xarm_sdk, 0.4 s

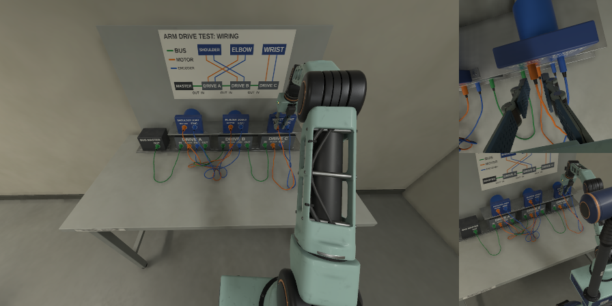R 726 -87 209, 31 1 -95, 7 -100 1, 25. Base. Camera 4 139 664, 74 3 -67, 4 -100 0
arm.set_servo_cartesian([726.4, -87.3, 209.1, 179.6, -18.4, 4.0])
arm.set_gripper_position(151)
base.move(0.0, 0.0, 0.0)

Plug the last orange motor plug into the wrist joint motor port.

arm.set_servo_cartesian([649.4, -120.4, 280.9, 179.6, -18.3, 4.0])
arm.set_gripper_position(155)
base.move(0.1, 0.0, 0.0)
